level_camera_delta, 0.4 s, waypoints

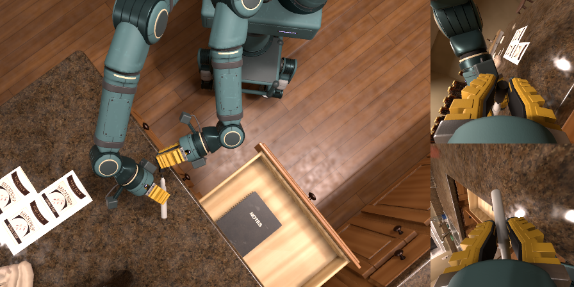R -149 967 -33, 56 69 -46, -61 72 33, 12. L -138 934 64, -93 12 -35, -3 93 38, 12. Camera 1972, 0 99 11, 100 0 0

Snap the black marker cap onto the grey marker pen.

R500500500500500499494 L501500498501501501494
